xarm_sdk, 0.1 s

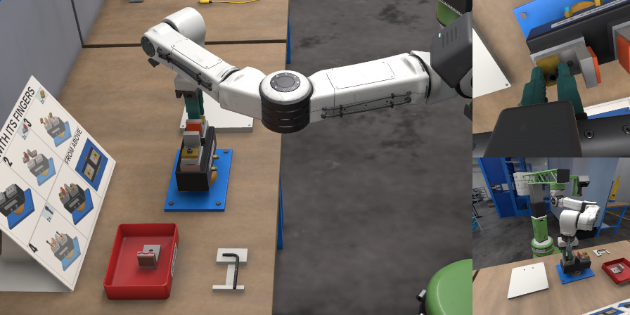R 795 -360 154, 0 0 -100, 57 82 0, 17. Base. Camera 1137 988 1117, -24 -75 -62, -93 36 -8
arm.set_servo_cartesian([794.9, -359.8, 153.7, -179.9, -0.1, 145.1])
arm.set_gripper_position(156)
base.move(0.0, 0.0, 0.0)

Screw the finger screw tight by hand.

arm.set_servo_cartesian([795.1, -359.8, 154.3, -179.9, -0.1, 175.6])
base.move(0.0, 0.2, 0.0)
